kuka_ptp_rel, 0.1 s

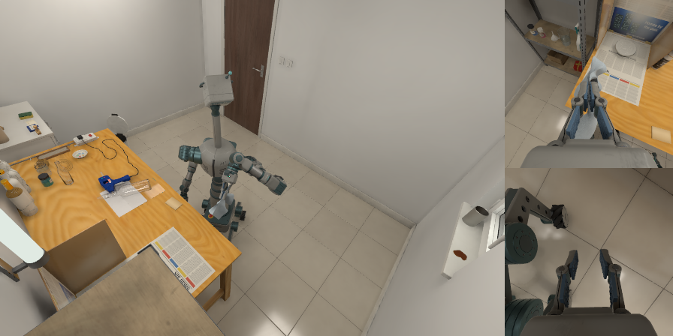R joints -42 4 12 87 -132 17 -46, 63 -335 351, 42 0 -91, 1 -100 1, 38. L joints 116 42 -55 114 -105 101 55, 514 162 1209, 78 -15 -61, -19 -98 0, 3. Torso joints 229. Base. Camera 1312 370 2193, -73 -6 -68, -17 98 9

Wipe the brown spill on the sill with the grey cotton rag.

R: PTP_REL {A1 -0.03, A2 -0.08, A3 0.04, A4 0.07, A5 -0.09, A6 0.01, A7 0.00}
L: PTP_REL {A1 -0.03, A2 0.12, A3 0.06, A4 0.06, A5 0.05, A6 -0.03, A7 -0.03}
L: GRIP(5.7)
SET_base({forward 3.1, left 27.4, turn_left 1.76})
